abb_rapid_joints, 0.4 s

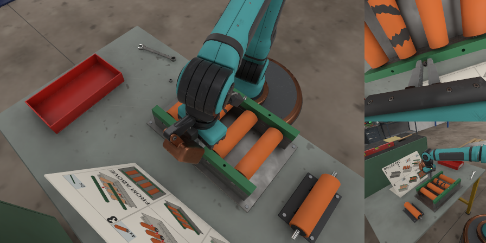R joints -29 3 96 0 81 21, 614 301 107, 0 0 -100, -13 99 0, 12. Camera 784 497 650, -27 -43 -86, -83 55 -2
MoveAbsJ [-28.6,3.1,96.1,-0.1,80.6,21.5], vmax, fine, tool0;
g_MoveTo 11.7;

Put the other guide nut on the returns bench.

MoveAbsJ [-28.6,2.9,96.2,-0.1,80.6,-37.8], vmax, fine, tool0;
g_MoveTo 0.0;
